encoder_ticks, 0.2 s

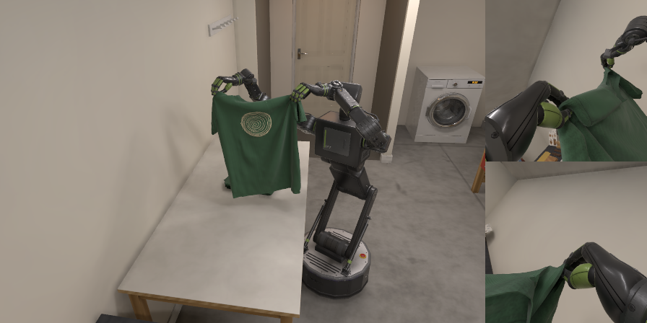R joints 137 61 -88 76 -112 57 -155, 563 -452 684, 75 -11 -65, 64 -11 76, 0, tips 18 50 121, 20 60 127, 4 49 123, -13 49 122, -27 51 109. L joints 124 8 -56 109 45 -91 71, 361 -116 660, 72 -39 -57, -50 27 -82, 0, tips 17 -47 121, 23 -59 127, 5 -55 125, -13 -49 122, -28 -51 109. Torso joints 434. Base. Camera 1664 771 1201, -63 -61 -49, -67 74 -6
3606,2746,1044,2916,773,2695,288,0,18,50,121,20,60,127,4,49,123,-13,49,122,-27,51,109,3458,2139,1413,3283,2557,1017,2854,0,17,-47,121,23,-59,127,5,-55,125,-13,-49,122,-28,-51,109,434,0,0,2048

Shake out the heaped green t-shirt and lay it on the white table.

3605,2746,1044,2915,773,2694,287,0,19,73,106,20,35,116,4,46,120,-13,50,122,-27,51,109,3458,2138,1412,3282,2556,1017,2854,0,19,-72,107,19,-35,116,5,-46,120,-13,-49,122,-28,-51,109,434,0,0,2048
